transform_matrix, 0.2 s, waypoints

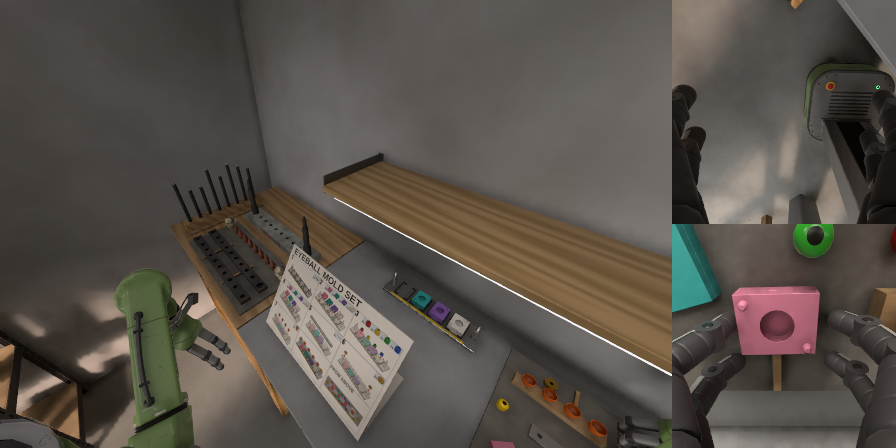R 277 -672 30, 0 0 -100, 65 76 0, 67, tips 18 -42 147, 18 41 147, -18 41 147, -18 -41 147. L 369 379 138, 0 0 -100, 0 -100 0, 126, tips 18 74 147, 18 -74 147, -18 -74 147, -18 74 147. Base. Camera 119 5 747, 80 6 -59, 7 -100 0
right matrix: -0.762 0.648 -0.004 0.277 0.648 0.762 0.001 -0.672 0.004 -0.002 -1.000 0.030; gripper: 0.067; thumb: 0.018 -0.042 0.147; index: 0.018 0.041 0.147; middle: -0.018 0.041 0.147; ring: -0.018 -0.041 0.147
left matrix: 1.000 0.000 0.000 0.369 0.000 -1.000 0.001 0.379 0.000 -0.001 -1.000 0.138; gripper: 0.126; thumb: 0.018 0.074 0.147; index: 0.018 -0.074 0.147; middle: -0.018 -0.074 0.147; ring: -0.018 0.074 0.147
base: 0.000 0.000 0.000

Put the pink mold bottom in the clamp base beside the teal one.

right matrix: -0.762 0.647 -0.003 0.283 0.647 0.763 -0.001 -0.666 0.002 -0.003 -1.000 0.030; index: 0.018 0.042 0.147; middle: -0.018 0.042 0.147
left matrix: 1.000 0.000 0.001 0.369 0.000 -1.000 0.001 0.379 0.001 -0.001 -1.000 0.138
